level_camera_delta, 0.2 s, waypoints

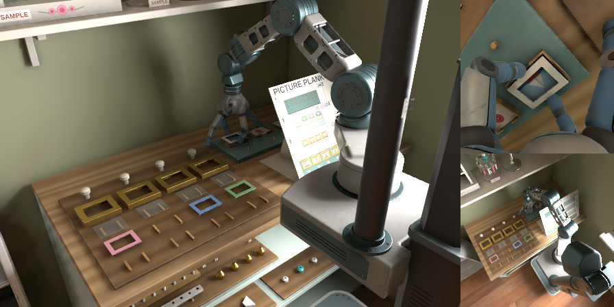R -8 602 1237, 0 100 0, -59 0 81, 51, tips 0 -35 157, 111 0 148, 0 35 157, -117 0 144. Base. Camera 645, -2 48 88, 100 4 0

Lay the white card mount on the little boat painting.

R500505500500500500485t500504499i501500500m500494499r500500500 B500500500
